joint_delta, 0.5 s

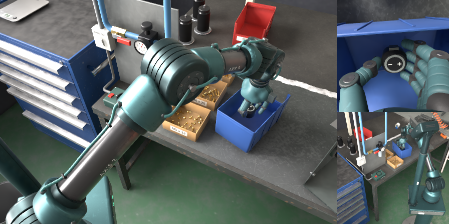R joints -21 50 67 -7 59 -1, 688 280 85, 4 8 -100, 88 47 7, 39, tips 0 -28 144, 35 22 146, 12 29 147, -12 28 147, -35 22 146. Camera 257 -271 810, 15 64 -75, 96 -26 -3

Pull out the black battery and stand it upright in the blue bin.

R508533521482444504486t500510497i500500500m500490498r500492498l500500500
